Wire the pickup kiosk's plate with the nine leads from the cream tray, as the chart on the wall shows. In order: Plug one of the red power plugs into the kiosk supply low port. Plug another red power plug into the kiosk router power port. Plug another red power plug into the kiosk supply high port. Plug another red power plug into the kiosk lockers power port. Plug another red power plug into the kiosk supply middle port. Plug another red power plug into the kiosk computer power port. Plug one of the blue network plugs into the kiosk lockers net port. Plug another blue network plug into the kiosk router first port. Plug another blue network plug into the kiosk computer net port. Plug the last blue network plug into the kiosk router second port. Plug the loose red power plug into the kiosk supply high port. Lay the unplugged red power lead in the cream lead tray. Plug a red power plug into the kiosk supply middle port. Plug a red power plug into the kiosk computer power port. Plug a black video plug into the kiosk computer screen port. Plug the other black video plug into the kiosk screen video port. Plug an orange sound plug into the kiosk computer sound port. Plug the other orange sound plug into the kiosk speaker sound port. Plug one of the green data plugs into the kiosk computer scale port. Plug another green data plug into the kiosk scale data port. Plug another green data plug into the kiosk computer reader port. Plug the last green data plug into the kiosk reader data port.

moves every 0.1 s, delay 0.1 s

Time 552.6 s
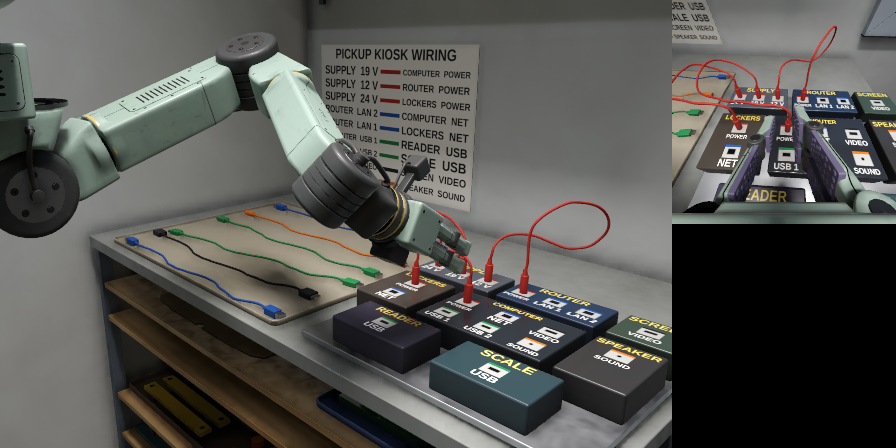C516 R534562450558554561573500431022e466506493

R489466503488490510500
R488464504488488509500
R487464505489487508500
R484465506489485508500
R482469507489485507500
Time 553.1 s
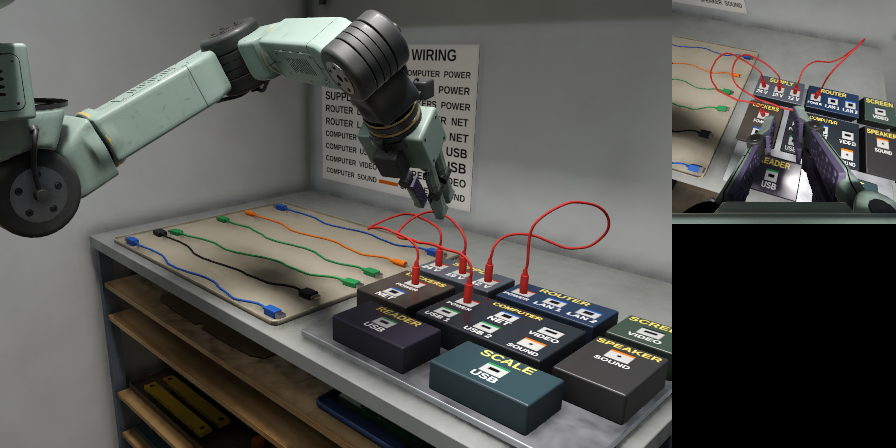C516 R528543452535576555585499447022e461501496

R478478509490485506500e490491505
R474486511490485505500e485489509
R469492513489484504500e480490514
R465498514489483504500e477494518
R464502515490483503500e475499521
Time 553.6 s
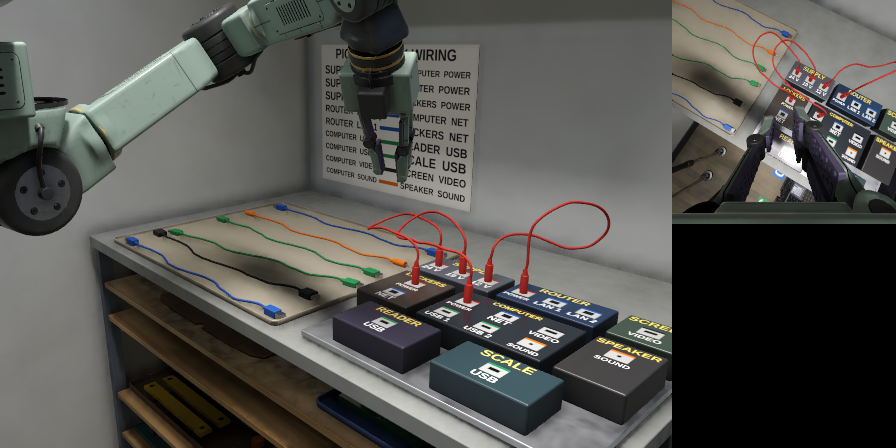C516 R514533457514589545596499473022e454496500

R464503514490483503500
R464503514489483502500
R463503515489483501500
R464503515489484501500e459499523
R465504514489484500504e455497520
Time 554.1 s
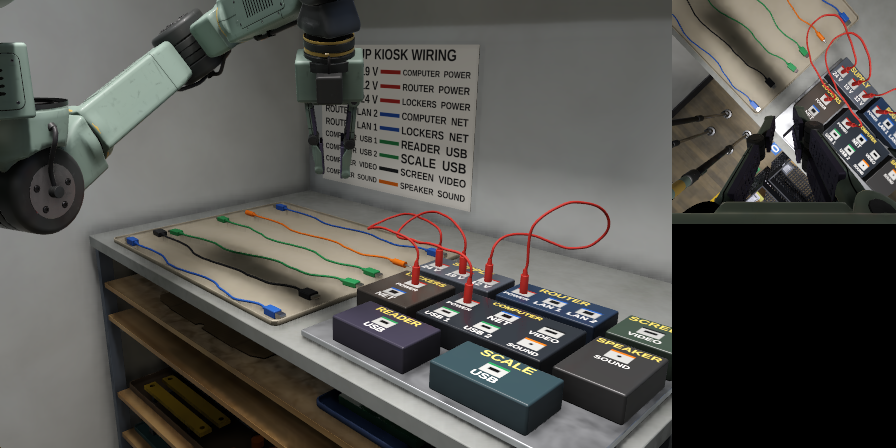C516 R494535464500596528600499502022e439497512

R467508513489483499500e457505521
R471514511489483499514
R478522509489484499500
R483529507489484498521e465518516
R487536505489483497500e465520515
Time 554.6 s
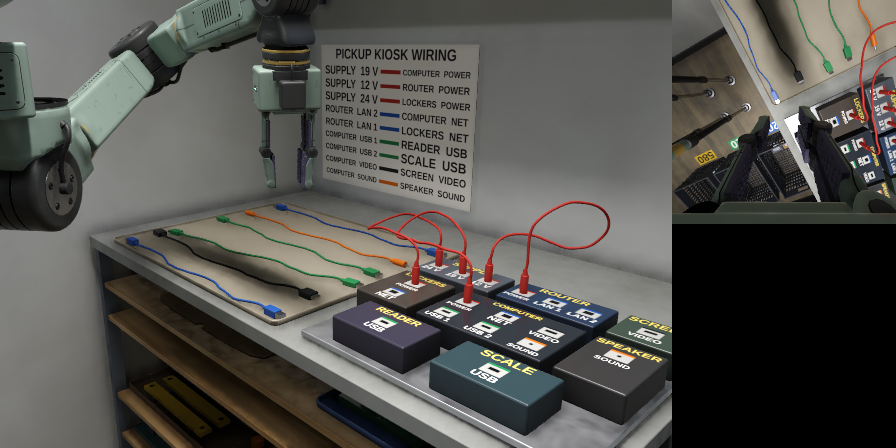C516 R479542469498600508595499532040e417502522

R490539503490483496517e469524514
R492541503491484495500e471529513
R492541504492485495512
R492539503493486496500
R492536503494488496500
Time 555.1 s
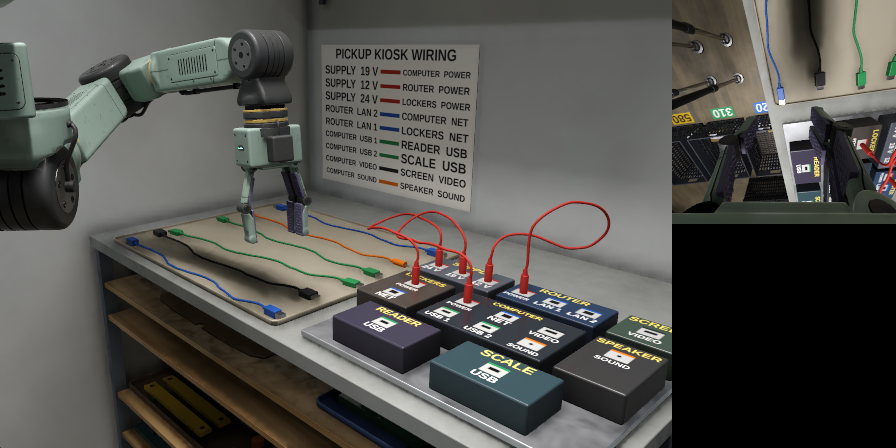C516 R474563471506599491581500558066e400515529

R494530503496491497500
R495524502498493497500e481505500
R497513501499496498500e487496498
R498504501
hold
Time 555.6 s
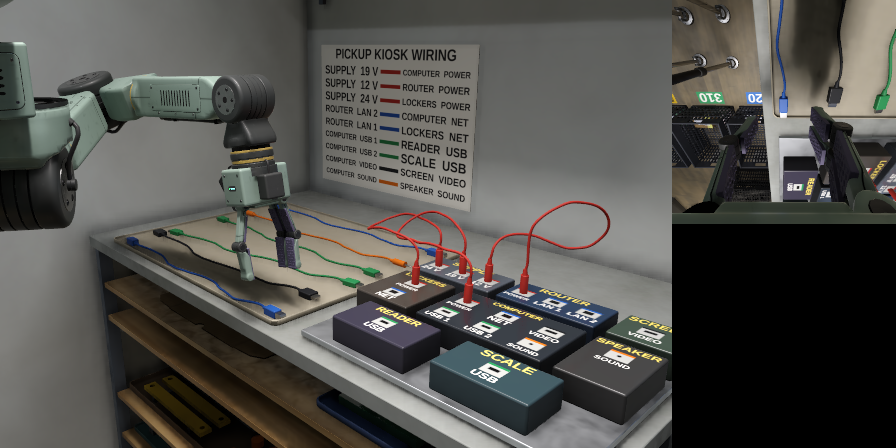C516 R471576472512598487573500569066e389521530

hold
R500504501500500500490
R500509501500500501475
R499514502
R499515503500500500468
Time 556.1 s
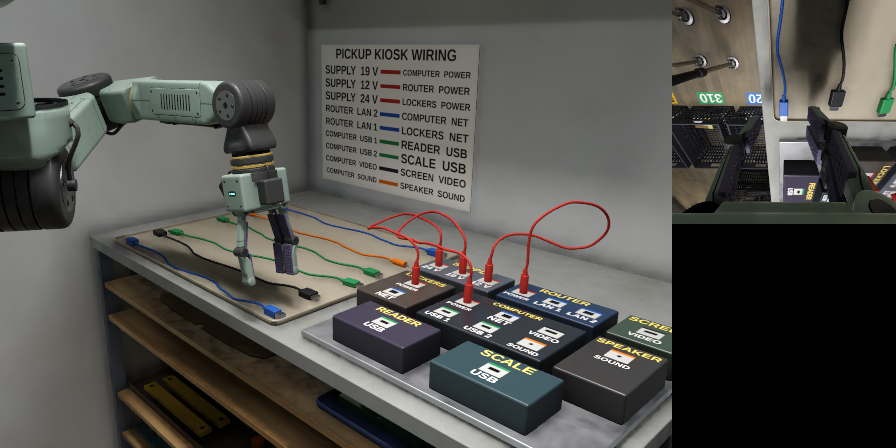C516 R471578473512598487573500569055e389522530

R498515503
R499515502500501500480
R499514501
R500512501
R499510501
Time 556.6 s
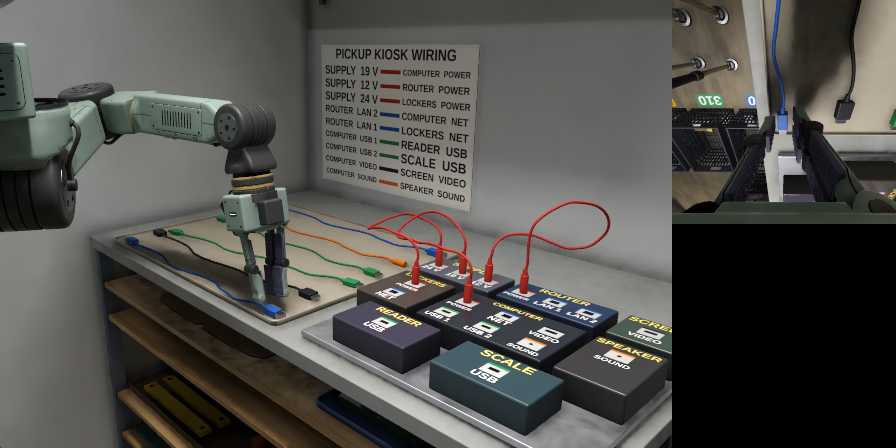C516 R471586474511598487573501568022e388525531

R500509500
R501507501
R503505502
R504502504
R505501504
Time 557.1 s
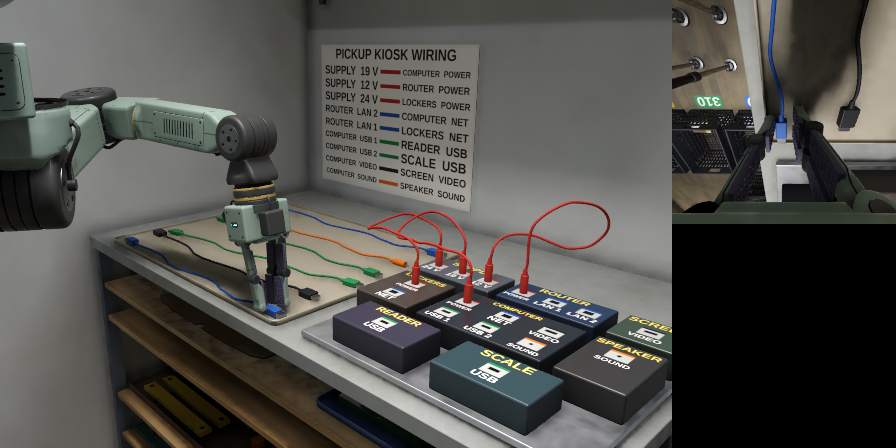C516 R471590474511598487573501568022e388527531

hold
R502502501
R500503500
R499504500
hold
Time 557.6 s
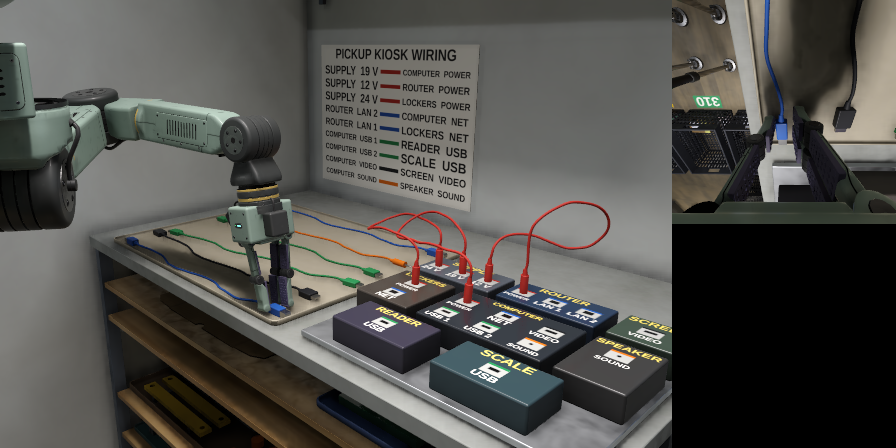C516 R472591475511598487573501568022e389527531

hold
R500501500
R500501500500500500487
hold
hold
hold
